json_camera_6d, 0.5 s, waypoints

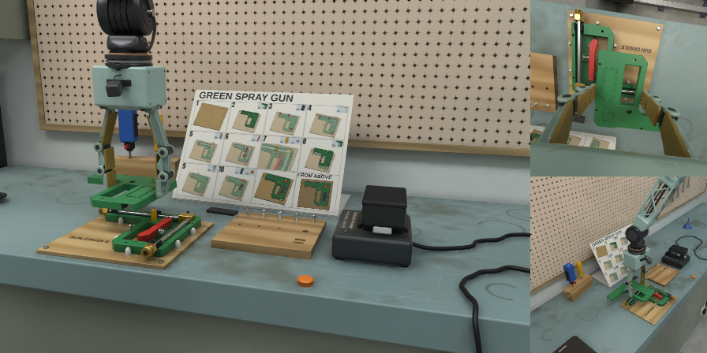R -269 16 1000, -2 97 26, -96 -9 26, 107. Camera 349, 1 -97 -24
{"arm": {"position": [-0.269, 0.016, 1.000], "rotation": [-0.274, 0.241, -0.931, -0.962, -0.088, 0.260], "gripper": 0.107}}

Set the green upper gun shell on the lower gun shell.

{"arm": {"position": [-0.207, 0.040, 0.926], "rotation": [-0.265, 0.225, -0.937, -0.964, -0.076, 0.255], "gripper": 0.097}}
